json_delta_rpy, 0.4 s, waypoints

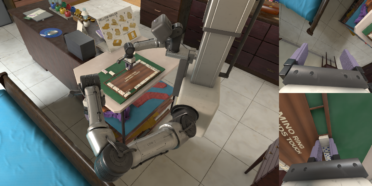R 532 -406 29, 0 0 -100, 92 -39 0, 23. L 438 281 303, 0 0 -100, 0 -100 0, 94. Base. Camera 90 761 1010, 20 -67 -72, -95 -31 3

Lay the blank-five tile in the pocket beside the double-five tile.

{"right": {"position": {"x": 0.2, "y": 0.1, "z": -1.0}, "rotation": {"roll": -0.1, "pitch": 0.1, "yaw": 0.3}, "grip": 0.38}, "left": {"position": {"x": 0.1, "y": -0.1, "z": 0.0}}, "base": {"forward": -0.3, "left": -0.6, "turn_left": 0.0}}
